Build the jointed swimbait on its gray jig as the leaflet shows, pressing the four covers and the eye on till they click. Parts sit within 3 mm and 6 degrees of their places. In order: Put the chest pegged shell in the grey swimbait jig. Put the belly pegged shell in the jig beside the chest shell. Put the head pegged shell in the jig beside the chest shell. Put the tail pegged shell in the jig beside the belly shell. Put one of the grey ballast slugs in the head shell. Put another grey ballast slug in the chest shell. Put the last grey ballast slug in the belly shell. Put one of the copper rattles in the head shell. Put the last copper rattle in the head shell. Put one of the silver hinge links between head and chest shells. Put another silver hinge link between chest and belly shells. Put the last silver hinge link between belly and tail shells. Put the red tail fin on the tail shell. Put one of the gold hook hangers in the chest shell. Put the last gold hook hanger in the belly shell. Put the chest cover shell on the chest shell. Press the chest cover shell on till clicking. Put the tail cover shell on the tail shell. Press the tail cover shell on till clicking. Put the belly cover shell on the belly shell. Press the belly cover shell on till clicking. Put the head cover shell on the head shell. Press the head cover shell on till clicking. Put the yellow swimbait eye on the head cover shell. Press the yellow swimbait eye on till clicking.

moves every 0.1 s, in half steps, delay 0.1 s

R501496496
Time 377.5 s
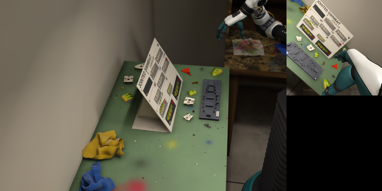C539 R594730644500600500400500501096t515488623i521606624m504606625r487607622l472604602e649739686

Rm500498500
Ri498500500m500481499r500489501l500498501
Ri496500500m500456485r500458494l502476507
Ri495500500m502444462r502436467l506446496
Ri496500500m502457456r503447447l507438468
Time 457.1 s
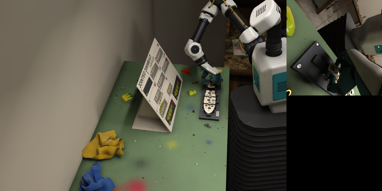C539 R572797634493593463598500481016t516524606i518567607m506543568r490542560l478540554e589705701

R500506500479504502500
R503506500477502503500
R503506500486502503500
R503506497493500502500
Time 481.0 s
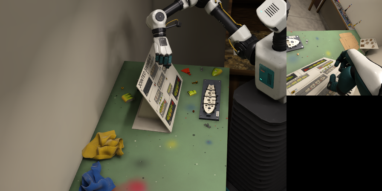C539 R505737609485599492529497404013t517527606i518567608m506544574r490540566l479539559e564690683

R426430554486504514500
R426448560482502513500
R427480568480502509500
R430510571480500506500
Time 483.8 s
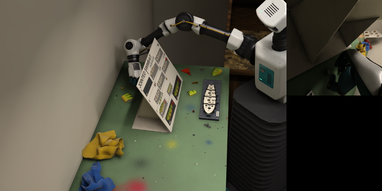C539 R474801643483598488533494406013t517527606i518567608m506544574r490540566l479539559e542723677

R504524498
R504516498
R503510500
hold
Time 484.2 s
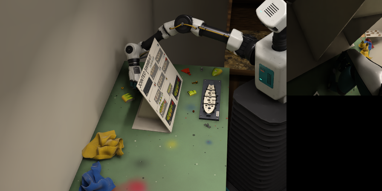C539 R474806643483598488533494406013t517527606i518567608m506544574r490540566l479539559e541725676

hold
hold
Rt500505500i500495500
hold
Ri500495500
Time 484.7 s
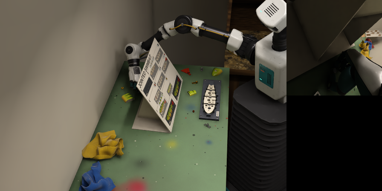C539 R473806643483598488533494406010t517529606i518565608m506544574r490540566l479539559e541725676

Ri501494500
Rt500501500
Rt500498500i501494499
Ri500499499
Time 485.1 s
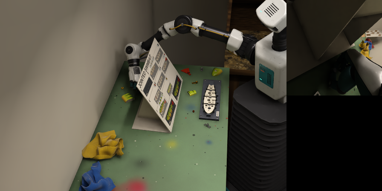C539 R473806643483598488533494406005t517532606i518559609m506544574r490540566l479539559e541725676

Rt500501499i500498498m500500499r500500499l500500499
Ri500499499m501500497r500500497l500500498
Ri500498499l500500497
R504492498m500500497r500500497
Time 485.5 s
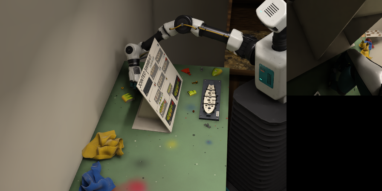C539 R473806643483598488533494406004t517532606i518558607m506544572r490540564l479539558e541725676

R504486498i500497499m500500497r500501498l500501498
R506476500t500501500r500501498
R506464500m500500498l500501499
R504456498
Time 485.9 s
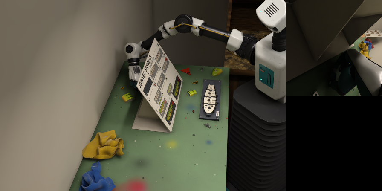C539 R474803643483598488533494406004t517532606i518557608m507544569r490541562l478540556e542723677

R504452498
R503462500
R503478500
hold
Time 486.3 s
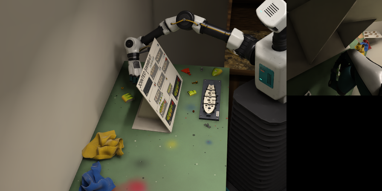C539 R474795643483598488533494406004t517532606i518557608m506544568r490541561l478540555e544721679

hold
R506496500
hold
hold
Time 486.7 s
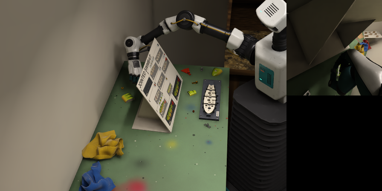C539 R474795643483598488533494406004t517532606i518557608m506544568r490541561l478540555e544721679

R503474503
R502454510497500503500
R501442540496494510500
R502444571493490516500
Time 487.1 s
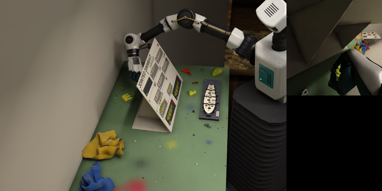C539 R473788646480597486535494406004t517532606i518557608m506544568r490541561l478540555e546720682

R505452599492486520500
R511464613492486523500t500502499m500500499r499501499l501500499
R518474614494486524500t500503499i501496499r499501498
R521478603495486523500m500500498
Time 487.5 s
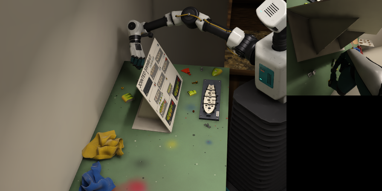C539 R474780668467592478545495411003t517533606i518558608m506544568r490541560l479540555e553725692

R517478577500488517500i501496498l500500499
R513476551504490510500r500500499
R508482524506494506500
hold
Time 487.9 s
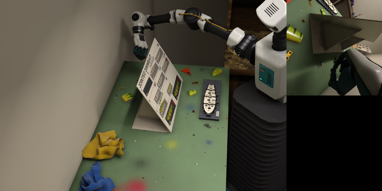C539 R475777680460589476551500414003t517533607i519557608m506544566r490541559l478540554e555728695

hold
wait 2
R508494497
R510492496
hold
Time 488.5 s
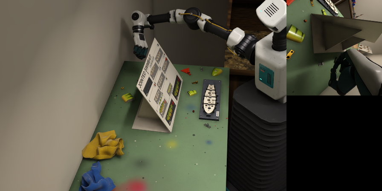C539 R475777680460589477551500414003t517533607i519557608m506544566r490541559l478540554e555728695

hold
R507496498
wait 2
B502504495
B506510485
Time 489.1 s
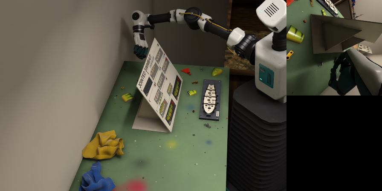C539 R475777680460589477551500414003t517533607i519557608m506544566r490541559l478540554e556728695

B511518473
B516526462
B521534452
B525540443
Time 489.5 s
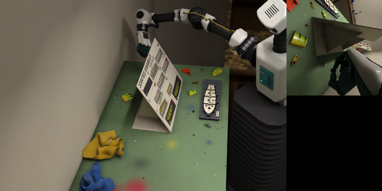C539 R483776686458589480543500410003t517533607i519557608m506544566r490541559l478540554e566727693

B529545434
B532548429
B534551423
B536553420
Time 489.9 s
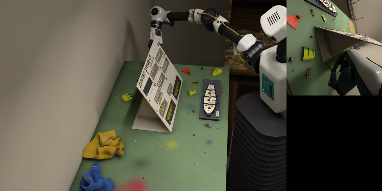C539 R501776694455589489525500403003t517533607i519557608m506544566r490541559l478540554e584728684

B536554419
B535553421
B535552422
B533549426
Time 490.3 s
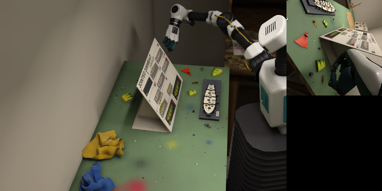C539 R524776699454589500501500400003t517533607i519557608m506544566r490541559l478540554e603728670

B529544434
B526539441
B522534450
B517528459
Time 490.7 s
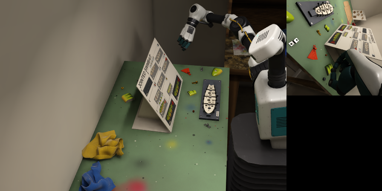C539 R543776699454589509482500402003t517533607i519557608m506544566r490541559l478540554e614728657

B512520470
B507512481
hold
hold
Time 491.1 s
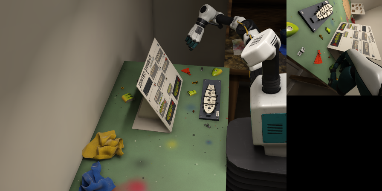C539 R551776698455589512474500403003t517533607i519557608m506544566r490541559l478540554e618728652

hold
hold
hold
R496496469498490496500
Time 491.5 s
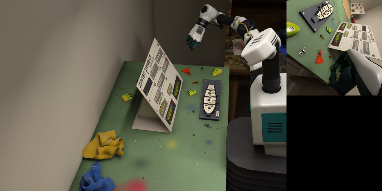C539 R551777699455589512475500403003t517533607i519557608m506544566r490541559l478540554e618728653

R493502444497478492500
R494504417497466489500
R498506401495460487500
R503506395495458487500
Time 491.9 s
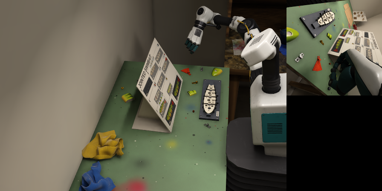C539 R549778687460591503492500400003t517533607i519557608m506544566r490541559l478540554e619726652

R506508392497456486500
R509506392498454487500
R509506392498454487500
R512504392498456490500
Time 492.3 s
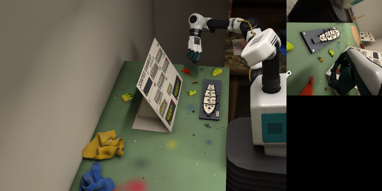C539 R550780664470595490524498403003t517533607i519557608m506544566r490541559l478540554e620724652

R514504392498456490500
R517504392500456492500
R519504391500456492500
R523504389500456492500
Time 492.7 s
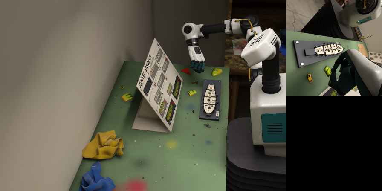C539 R553782642481597483553495416003t517533607i519557608m506544566r490541559l478540554e618719651

R526504392501456493500
R530506396501456496500
R532510400501456499500
R533524410500458500500
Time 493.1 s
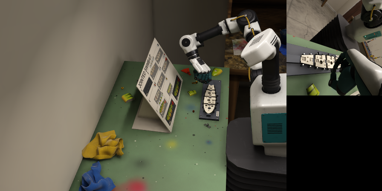C539 R559784620492598480577493437003t517533607i519557608m506544566r490541559l478540554e611709648

R532540426500464500500
R523548453500476500500
R512546476500488500500
R505528491
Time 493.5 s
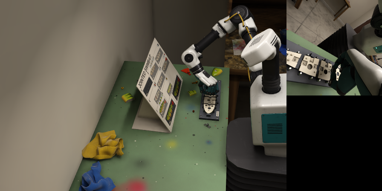C539 R565793606497598479590493456003t517533607i519557608m506544566r490541559l478540554e602704644

hold
hold
hold
hold
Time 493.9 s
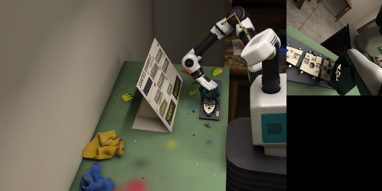C539 R565796606497598479590493456003t517533607i519557608m506544566r490541559l478540554e601705644

hold
R499498501
hold
R500498500
hold
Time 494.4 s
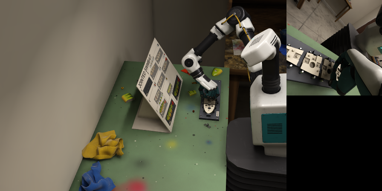C539 R565796607497598479590493456003t517533607i519557608m506544566r490541559l478540554e601705644

hold
R501498499
R501500499500500503500
R503504500
R503506500
R501506499
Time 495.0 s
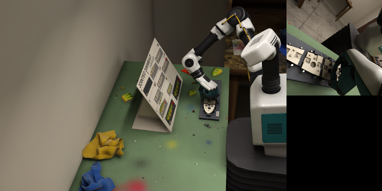C539 R565797607496598479590494456003t517533607i519557608m506544566r490541559l478540554e601706645

R503504497
R503504497
R501504499
R501502499
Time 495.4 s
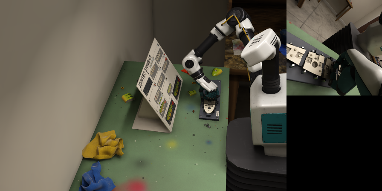C539 R565799607496598479590494456003t517533607i519557608m506544566r490541559l478540554e601706645

R500502497
R501504496
R501496499
hold
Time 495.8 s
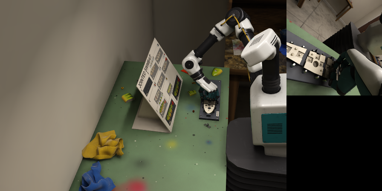C539 R565799607496598479590494456003t517534606i519558608m506544566r490541559l478540554e600706645

hold
hold
hold
hold
